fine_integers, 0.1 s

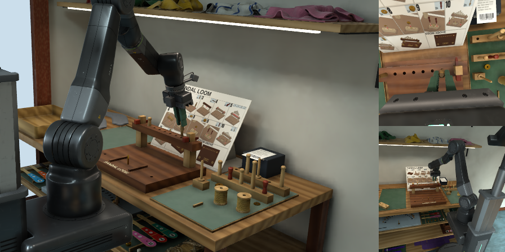R 587 158 190, 26 0 -97, 0 -100 0, 14. Base. Camera -524 -1056 626, 66 70 -26, 73 -68 5
58695,15806,19010,31108,-47,4142,1445,0,0,0

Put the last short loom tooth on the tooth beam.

58699,15831,18969,31146,-63,4146,45,-2,-2,0
